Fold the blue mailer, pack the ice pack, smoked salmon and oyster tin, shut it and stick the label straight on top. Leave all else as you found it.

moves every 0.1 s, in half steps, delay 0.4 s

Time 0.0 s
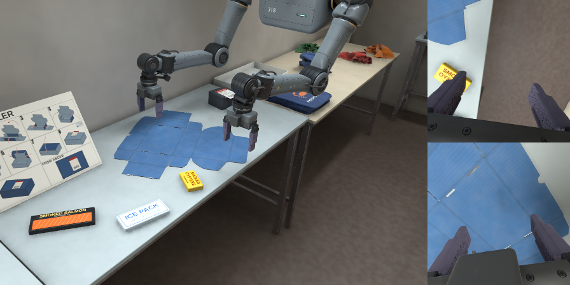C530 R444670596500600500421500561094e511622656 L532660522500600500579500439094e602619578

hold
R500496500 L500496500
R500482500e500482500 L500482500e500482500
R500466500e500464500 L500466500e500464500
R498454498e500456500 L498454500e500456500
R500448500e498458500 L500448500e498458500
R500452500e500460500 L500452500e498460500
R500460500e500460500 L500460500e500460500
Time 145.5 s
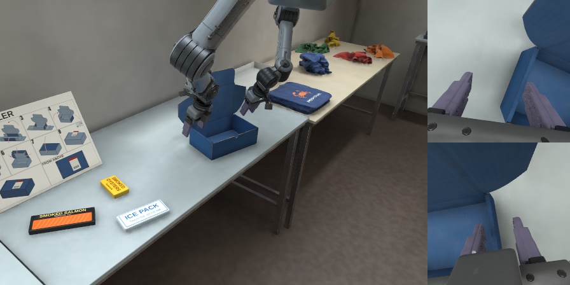C530 R549673622473589536579500561043e589575669 L488672565479594527561491578084e492570476

R547478571485500491500e552420541 L455526383496456484500
R550478569485500489500 L455528383495454485500
R552476567485500489500 L455530383495454487500
R552476567487500489500 L455532383493454487500
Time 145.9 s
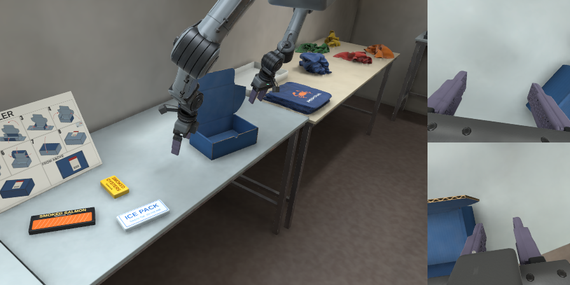C530 R559666637480594526579499561043e610560682 L479675538484597520529486595093e494562461

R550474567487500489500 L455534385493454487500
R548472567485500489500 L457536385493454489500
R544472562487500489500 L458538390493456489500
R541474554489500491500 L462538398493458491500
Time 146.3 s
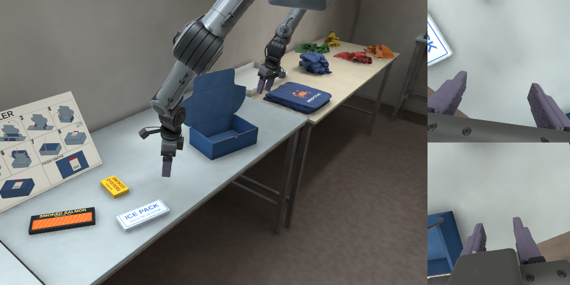C530 R570661653488598516579500561043e620542691 L469681512490599512493487599093e496557454

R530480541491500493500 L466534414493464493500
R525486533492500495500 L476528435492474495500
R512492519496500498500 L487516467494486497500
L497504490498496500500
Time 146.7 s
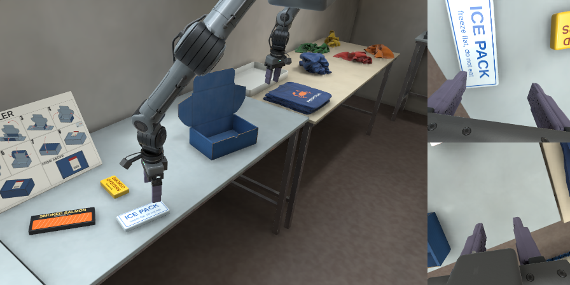C530 R581654667496600506579500561043e623526696 L459689486497600505458494590093e497559455

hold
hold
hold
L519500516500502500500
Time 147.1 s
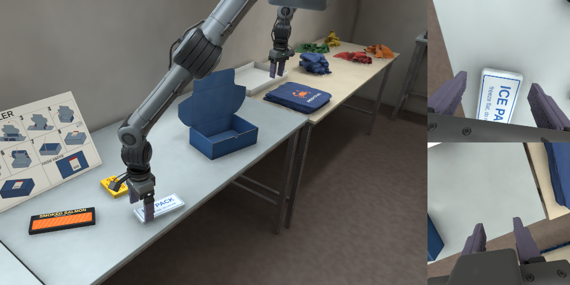C530 R586651675500600500580500561043e625519696 L454695472501600500440500580093e495563462

L536500528500504500500
L547502535500504500500
L547502537500504500500
L541500532500504500500
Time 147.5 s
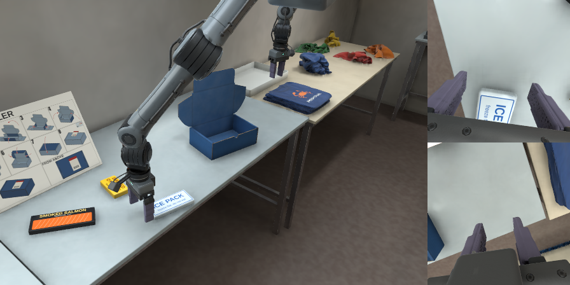C530 R586651675500600500579500561043e625519696 L454695472500600500440500580093e495563462

L534500525e503496492
L519500514500502500500
L506500505
hold
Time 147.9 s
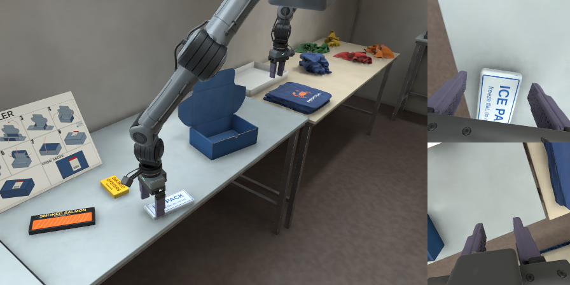C530 R586651675500600500579500561043e625519696 L463695479500600500442500582093e499562458

hold
L513506511500496500500
L526510523500490500500
L534516527500488500500
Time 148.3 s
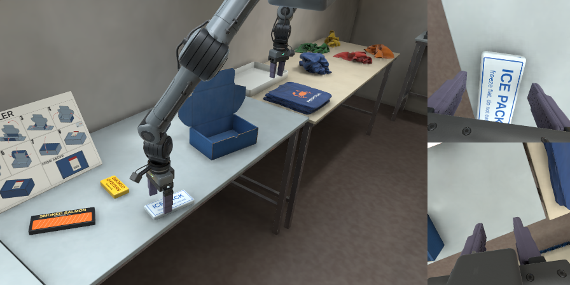C530 R586651675500600500579500561043e625519696 L468695483500600500444500583093e499562456

L528518525500490500500
L517526516
L506534505500498500500
L502524502
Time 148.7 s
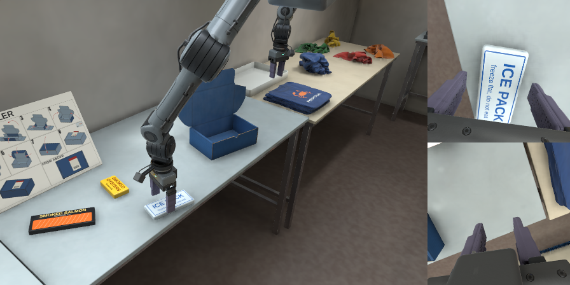C530 R586651675500600500579500561043e625519696 L471696485500600500441500581093e500563457

hold
hold
L500498498500500500496
L500500500
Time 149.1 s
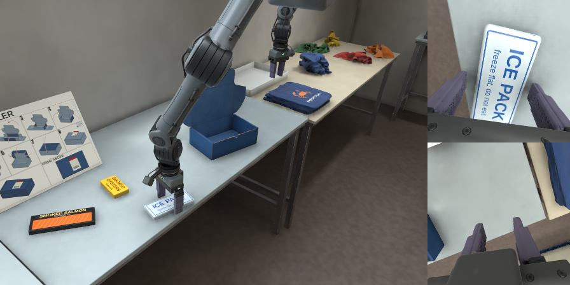C530 R586651675500600500579500561043e625519696 L475702489500600500437500578093e502567460

hold
hold
L500500500500500500496
hold
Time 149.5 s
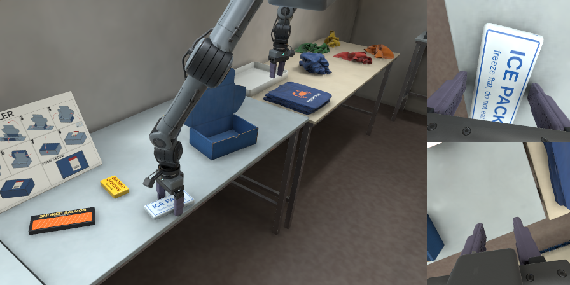C530 R586651675500600500579500561043e625519696 L475703489500600500437500578093e502568461

L500500500500500500496
hold
L500500500500500500496
hold
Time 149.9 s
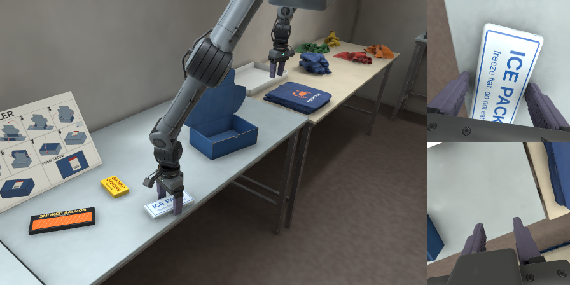C530 R586651675500600500579500561043e625519696 L475703489500600500437500577085e502568461

L500500500500500500496
hold
L500500500500500500496
hold
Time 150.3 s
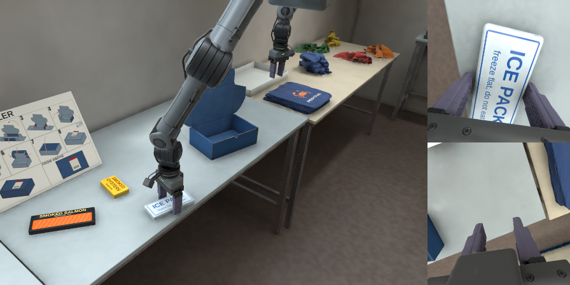C530 R586651675500600500579500561043e625519696 L475703489500600500437500577077e502568461

L500500500500500500496
hold
hold
hold
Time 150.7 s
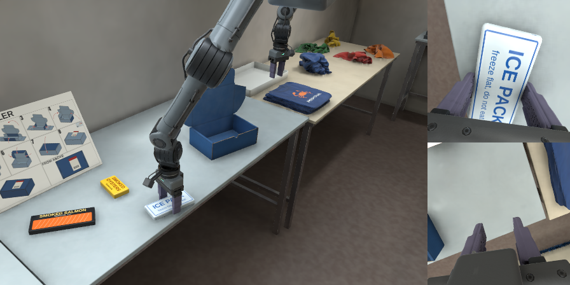C530 R586651675500600500579500561043e625519696 L475703489500600500437500578071e502568461

L502466504
L507430513
L517412536
L532410567
L544418591
L547428601
L550440609500502500500
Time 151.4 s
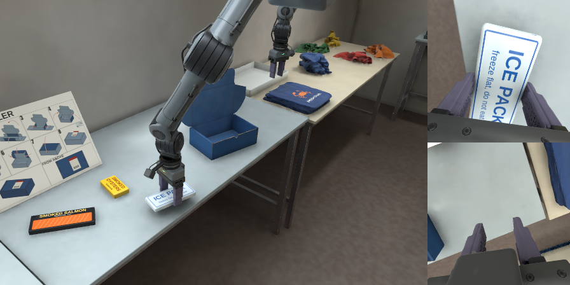C530 R586651675500600500579500561043e625519696 L476693491500600500437500577071e502563456

L551452615
L555464620
L555474620
L557482620
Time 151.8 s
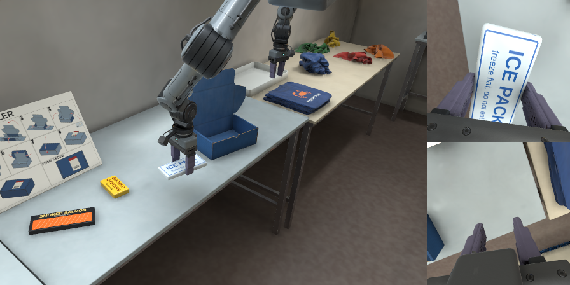C530 R586651675500600500579500561043e625519696 L485675511500600500437500578071e501558452

L557490622500502500500
L557498622
L557504622
L557512620
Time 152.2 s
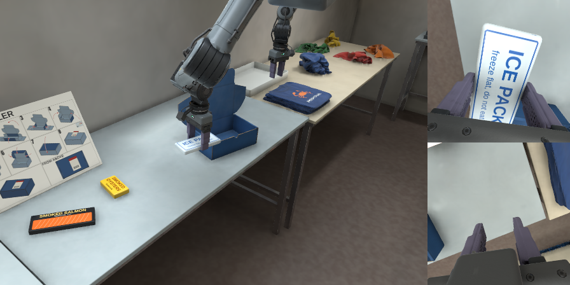C530 R586651675500600500579500561043e625519696 L497668538499600500437500578071e501569463

L557520618
L555530614500502498500
L550536609
L540536588
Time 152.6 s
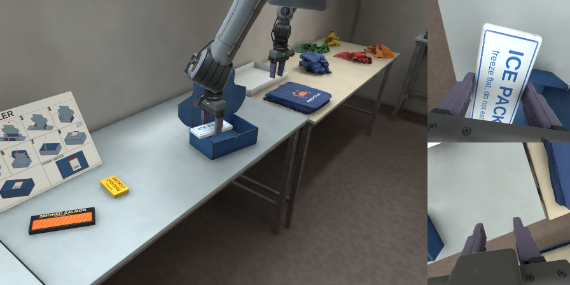C530 R586651675500600500579500561043e625519696 L509668565499600500438500578071e504582487

L530530563502500502500
L515518532
hold
hold
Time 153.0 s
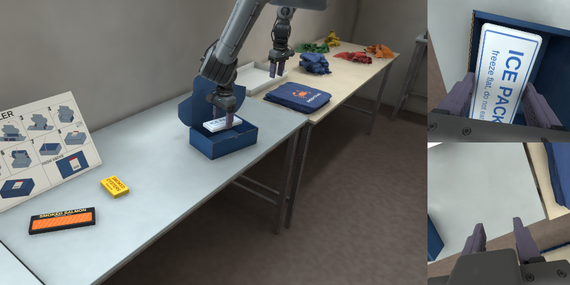C530 R586651675500600500579500561043e625519696 L521675590500600499439501579071e510586512

hold
L500526500
L498554500
L498564502
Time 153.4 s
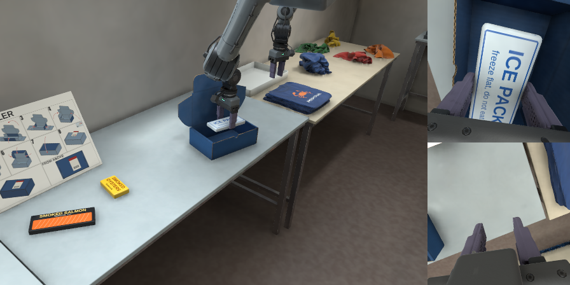C530 R586651675500600500579500561043e625519696 L524678596499600500439500579071e512586521

L500564502
L500560502
L498550500
L498538500
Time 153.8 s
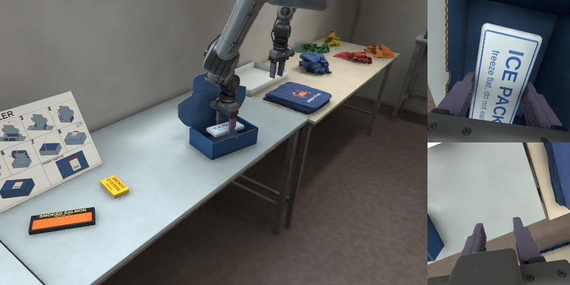C530 R586651675500600500579500561043e625519696 L524687596500600500439500579071e512586523

L498528500
L500514500
hold
hold
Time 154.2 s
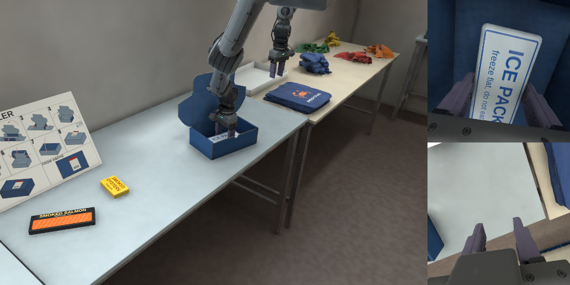C530 R586651675500600500579500561043e625519696 L523699596500600500439500579071e516585531

L500502500500500500515
hold
hold
hold
hold
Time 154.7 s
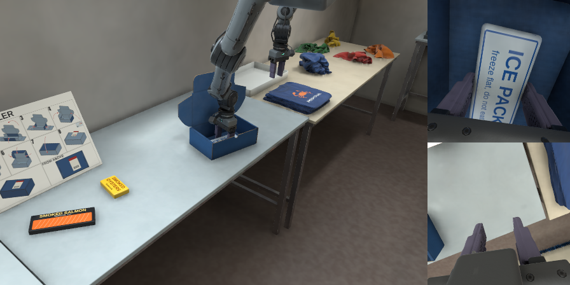C530 R586651675500600500579500561043e625519696 L523702596500600500439500579070e518584534

hold
L502480500
L502442498
L500414496500500500505
L501400494e471502447
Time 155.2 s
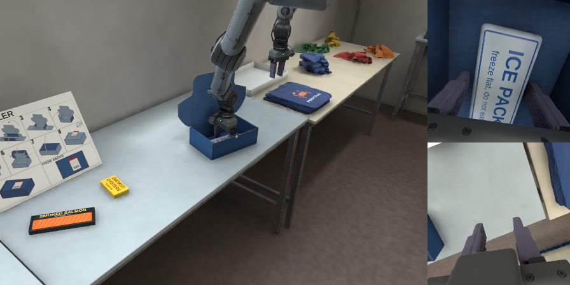C530 R586651675500600500579500561043e625519696 L523702596500600500439500579086e518584535

L499410468
L490438419
L486462378498498500500
L484472368
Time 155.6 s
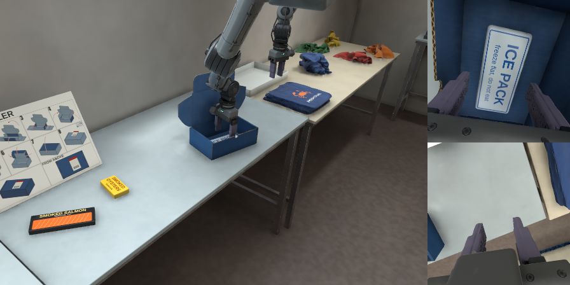C530 R586651675500600500579500561043e625519696 L524688596500600500439500579086e513585526

L486476368500498498500
L487482366
L485486364498498500500
L487488366
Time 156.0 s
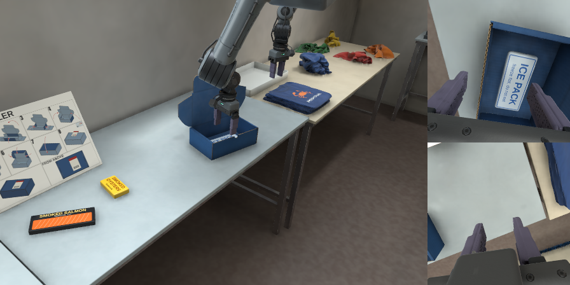C530 R586651675500600500579500561043e625519696 L522675577499600500438499579091e509586505

L487488366500498500500
L485490366
L484490368500498500500
L486492370
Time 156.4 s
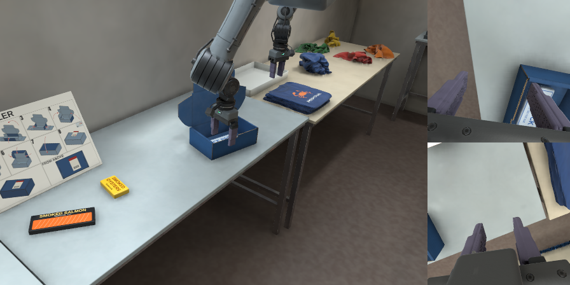C530 R586651675500600500579500561043e625519696 L519671547500600500437500578091e505578477

L486492368500498498500
L484490368
L484490368500498500500
L484490368
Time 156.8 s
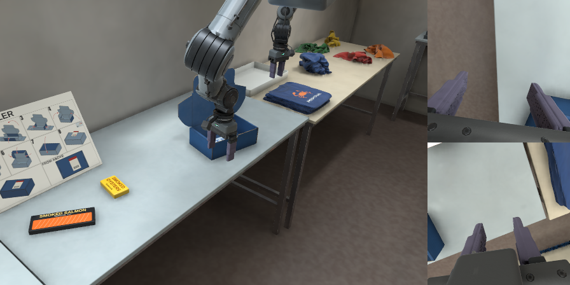C530 R586651675500600500579500561043e625519696 L516668518500600500436500577091e502561453

L484490368
L484488368500498500500
L484488370
L484488368500498500500
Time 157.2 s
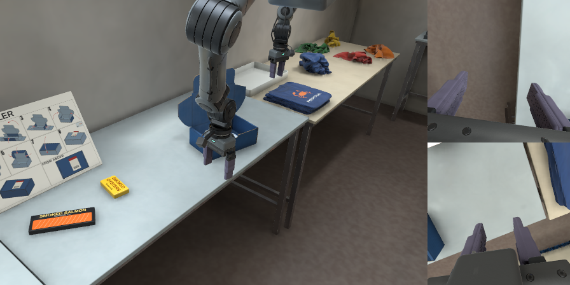C530 R586651675500600500579500561043e625519696 L513666488500600500435500576091e504541438

L486488368
L486486368500498500500
L484486370
L484486370500498500500
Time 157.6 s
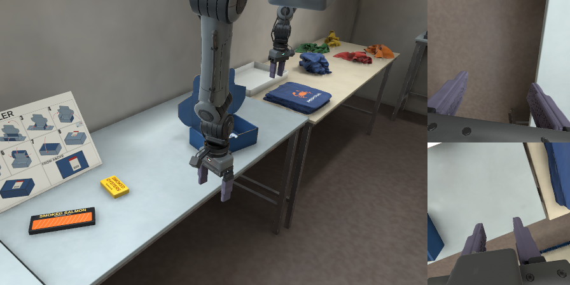C530 R586651675500600500579500561043e625519696 L509664459500600500434500576091e505524431

L486486370
L486486368498498500500
L486484370
L486484374500498502500
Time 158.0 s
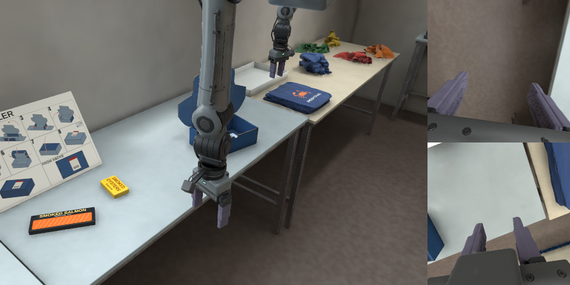C530 R586651675500600500579500561043e625519696 L506661429500600500434500575091e506516430

L487486386
L490490411
L493494443
L496498476
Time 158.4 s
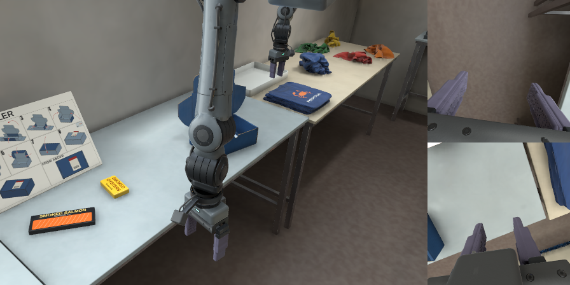C530 R586651675500600500579500561043e625519696 L503657400500600500433500574091e507516429

L499500494
hold
hold
B504499495
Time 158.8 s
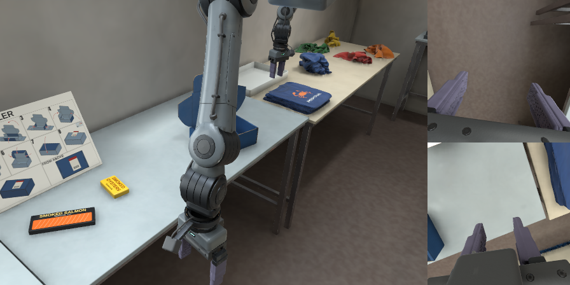C530 R586651675500600500579500561043e625519696 L502655383500600500432500573091e509523429

B514498480
B526495463
B533493453
B532494455
B524496467
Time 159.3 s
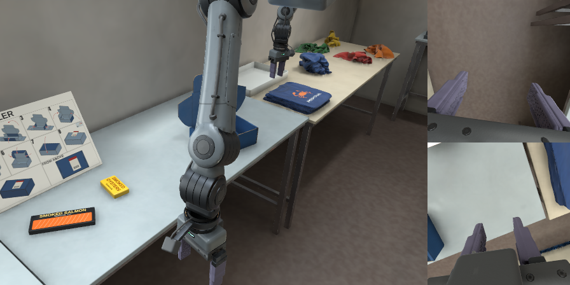C530 R586651675500600500580500560043e625519697 L501655383500600500433500574091e508523430

B512498484
B509499487
B518500474
B530499459
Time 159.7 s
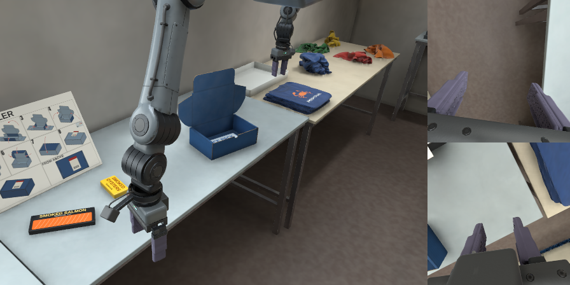C530 R590651681500600500587500550043e632519697 L468655403499600500442499582091e482523447

B534499453
B529499460
B518500476
B509500488
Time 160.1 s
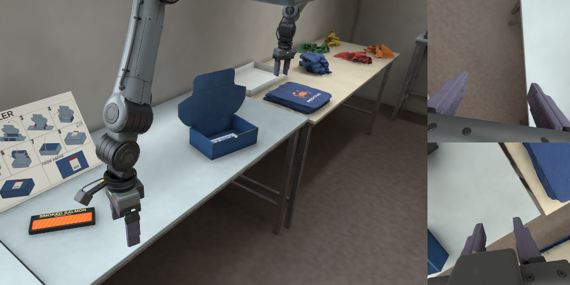C530 R593651682500600500590500544043e635519697 L454655413500600500448500585091e469523457

B513502481
B525503465
B534504454
B533504456
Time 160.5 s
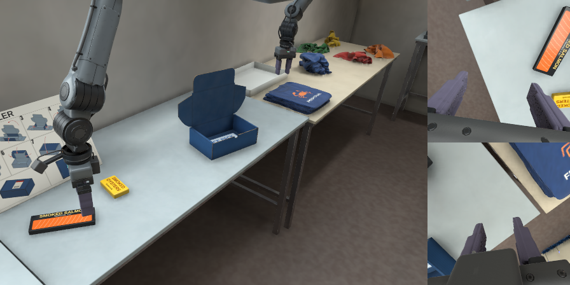C530 R595651687500600500594500533043e639519695 L425655435500600500458500591091e447523476

B524503468
B511501485
hold
hold
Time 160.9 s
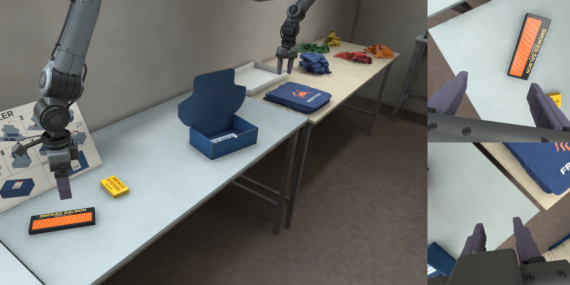C530 R598651687500600500597500524043e642519692 L404655453499600500467499594091e430523492

hold
hold
hold
hold
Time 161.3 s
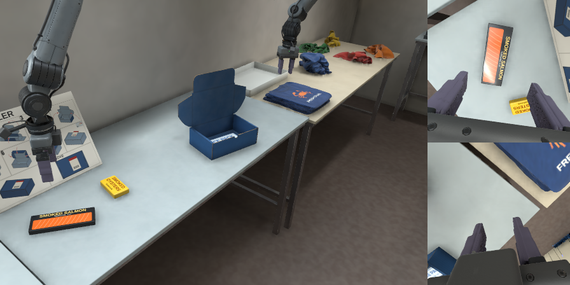C530 R599651688500600500598500518043e643519690 L392655466500600500473500596091e420523504

R500508500e500508500 L500508500e500508500
R500520500e500520500 L500520500e500520500
R500532500e500532500 L500534500e500532500
R500544500e500544500 L500544500e500544500
R500554500e498552500 L502552500e502554500
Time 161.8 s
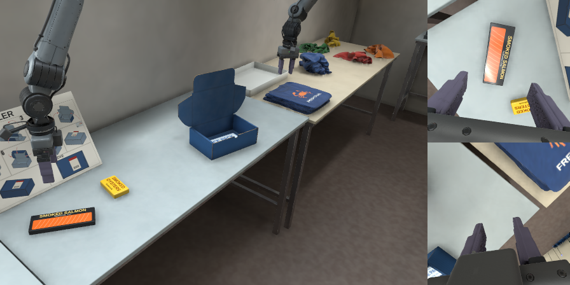C530 R599651688500600500598500518043e643519690 L392655465500600500473500596091e420523503

R500548498e498546500 L500546500e502548500
R500540500e500540500 L500540500e502540500
R500534500e500534500 L500536500e500536500
R500536500e500536500 L500536500e500536500
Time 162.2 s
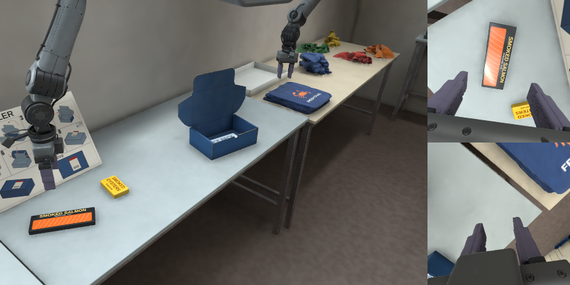C530 R599658688500600500598500518043e643526690 L392663465500600500473500596091e420531503

R500534502e500534500 L498534500e500534500
R500534500e500534500 L500534500e500534500
R500534500e500534500 L500534500e500534500
R500534500e500534500 L500534500e498532500
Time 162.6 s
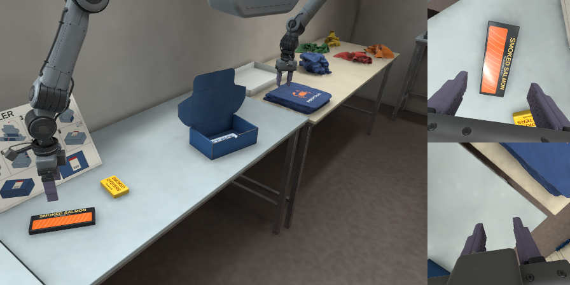C530 R599668688500600500598500518043e643536690 L392672465500600500473500596091e421541504

R500538500e500538500 L500538500e498536500
R500536500e502538500 L500536500e498536500
R500526500e502528498 L500528500e496526500
R500512500 L500512500
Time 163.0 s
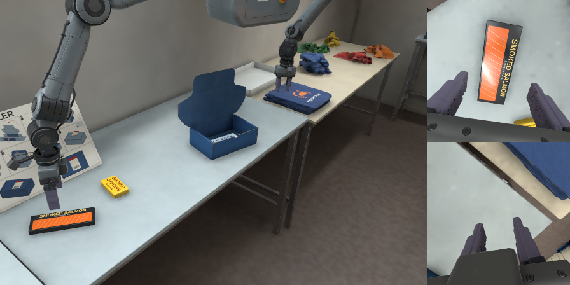C530 R599676688500600500598500518043e643543690 L392680465500600500473500596091e421549504

R500504500
hold
hold
L500502500
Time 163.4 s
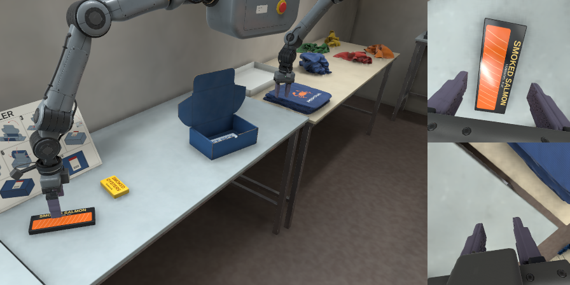C530 R599683688500600500598500518043e643551690 L392688466500600500473500596091e420556503

hold
L500512498
L500528496
L502536496500498498500
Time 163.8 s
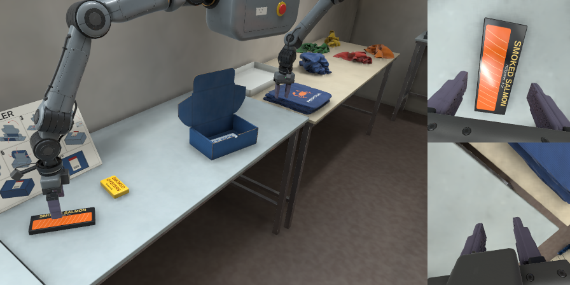C530 R599684688500600500598500518043e643551690 L392688466500600500473500596091e420556503

L502534496
L500520498
L500508498
hold
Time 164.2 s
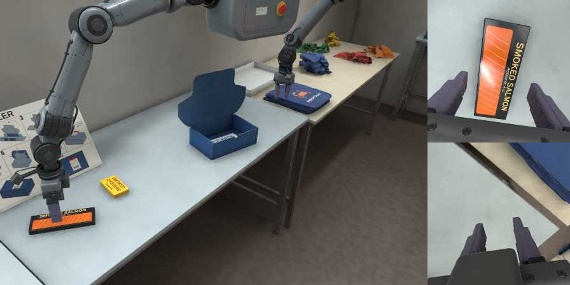C530 R599684688500600500598500518043e643552690 L392692465500600500472500596091e421560503

L500500500
R500500500
L504510502
L510522505
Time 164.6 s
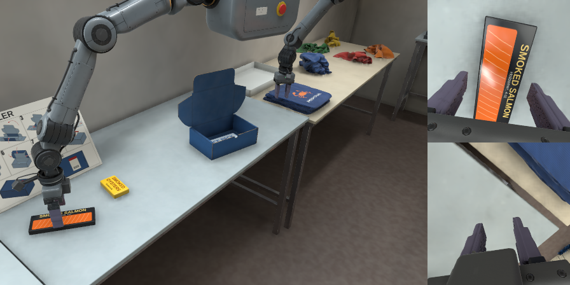C530 R599684688500600500598500518043e643552690 L392696464500600500472500596091e423566504

L511532507
L506534505
L502524502
hold
hold
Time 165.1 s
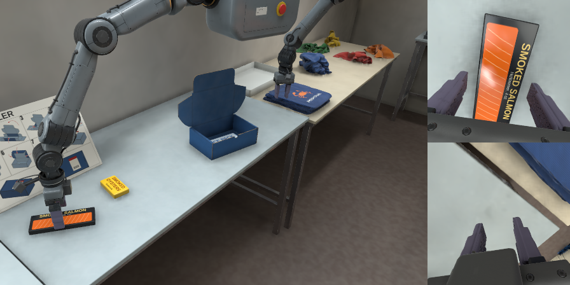C530 R599684688500600500598500518043e643552690 L393698465500600500472500596091e424568504

L500500498500500500496
hold
hold
hold
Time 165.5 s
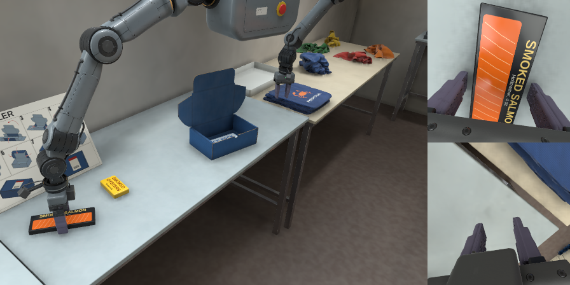C530 R599684688500600500598500518043e643552690 L394703466500600500472500596091e426573504

hold
L500500500500500500496
hold
L500500500500500500496
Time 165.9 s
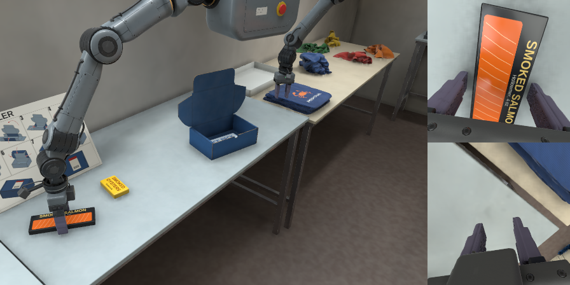C530 R599684688500600500598500518043e643552690 L394703465500600500472500596091e426573504

hold
L500500500500500500496
hold
L500500500500500500496
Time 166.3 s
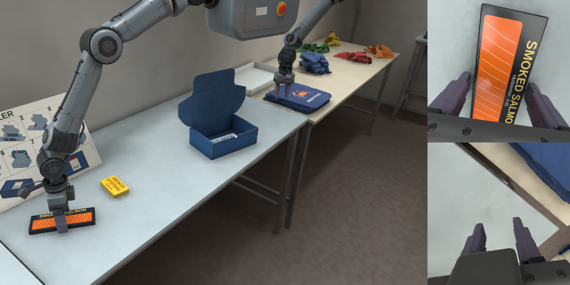C530 R599684688500600500598500518043e643552690 L394703465500600500472500596082e426573504

hold
L500500500500500500496
hold
hold
